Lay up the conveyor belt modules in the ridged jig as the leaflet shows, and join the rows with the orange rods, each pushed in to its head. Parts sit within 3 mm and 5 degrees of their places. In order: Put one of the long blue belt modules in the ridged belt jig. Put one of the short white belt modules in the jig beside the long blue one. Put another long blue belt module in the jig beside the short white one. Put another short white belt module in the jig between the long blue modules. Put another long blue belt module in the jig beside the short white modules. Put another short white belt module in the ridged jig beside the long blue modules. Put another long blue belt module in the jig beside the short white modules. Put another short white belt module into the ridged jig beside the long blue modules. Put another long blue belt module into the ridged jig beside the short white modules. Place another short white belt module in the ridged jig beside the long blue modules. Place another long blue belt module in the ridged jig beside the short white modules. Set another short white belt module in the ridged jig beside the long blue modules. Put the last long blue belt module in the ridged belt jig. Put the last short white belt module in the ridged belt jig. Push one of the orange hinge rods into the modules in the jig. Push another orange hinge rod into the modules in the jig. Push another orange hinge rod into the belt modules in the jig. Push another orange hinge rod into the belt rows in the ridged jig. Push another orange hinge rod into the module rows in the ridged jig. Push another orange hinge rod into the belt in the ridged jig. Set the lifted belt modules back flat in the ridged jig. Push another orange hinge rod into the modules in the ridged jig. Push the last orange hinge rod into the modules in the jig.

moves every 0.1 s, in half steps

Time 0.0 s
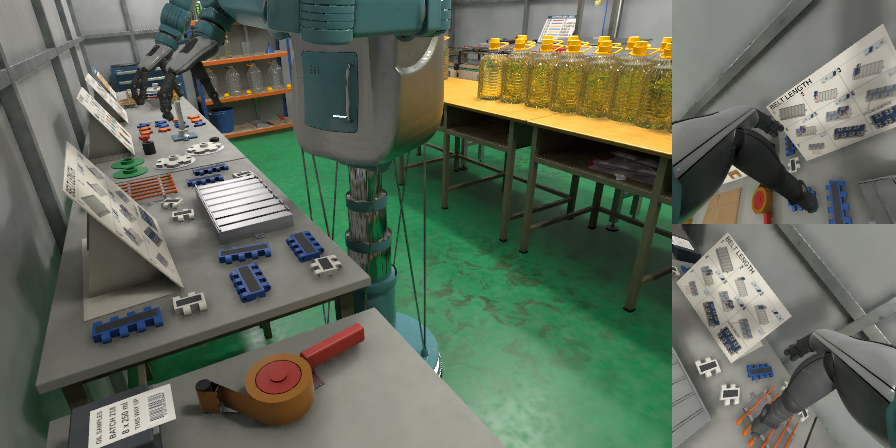C526 R370549579500600500428500430096t515488623i521606624m504606625e423447626 L420543491500600500572500570096t515512623i521394624m504394625e494504462

hold
Lt500501499i500498499
Lt500508497i500491496m500495498
Lt499515492i500485491m500486492
Lt500520487i500478485m500483488
Lt500517487m500485488
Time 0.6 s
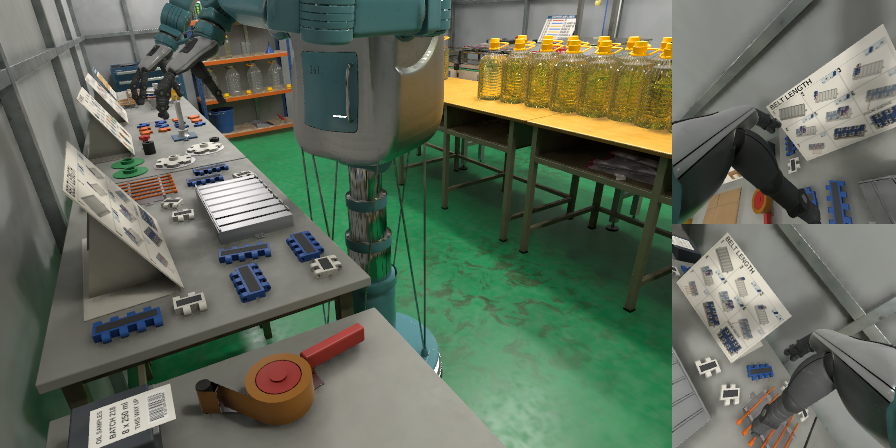C526 R370549579500600500428500430096t515488623i521606624m504606625e423447626 L420543491500600500572500570096t515526617i521381618m504382619e494504462

Lt498510490i500489490m500491492
Lt500505495i500495494m500492494
hold
Lt501501499
Li500499499
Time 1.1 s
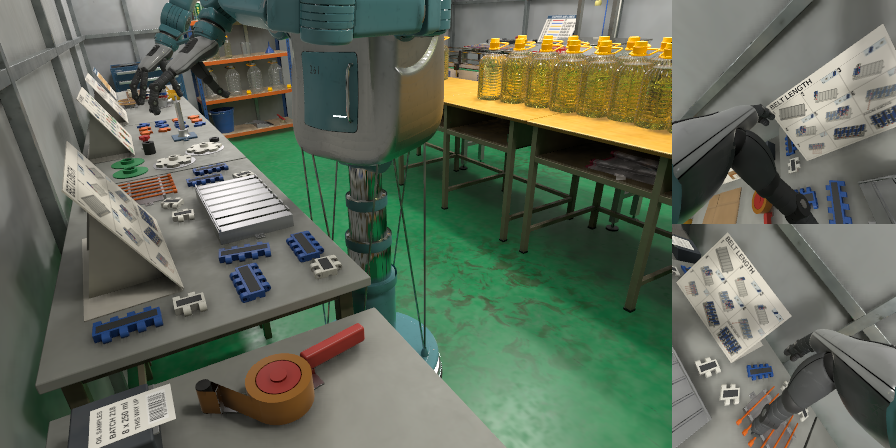C526 R370549579500600500428500430096t515488623i521606624m504606625e423447626 L420543491500600500572500570096t515536607i521371607m504370609e494504462

R497498503500502500500
R495494509498504501500
R490492513497506503500
R488490518497508503500
R486488523494510502500
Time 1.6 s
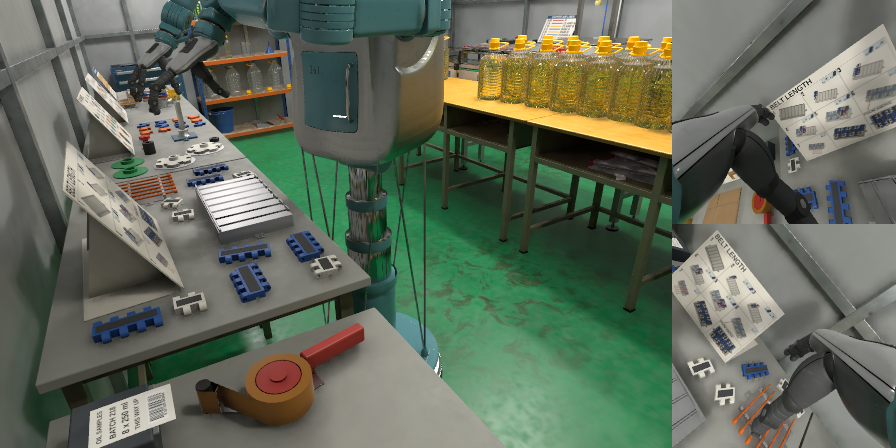C526 R369547581498600498426498433096t515488623i521606624m504606625e425448631 L420543491500600500572500570096t515536606i521370607m504370609e494504462

R483486527494512502500e514510537
R483486527493514503500e514522557
R486490532492516501500e516528561
R486492537492516501500e517532558
R487494534489516500500e517538560
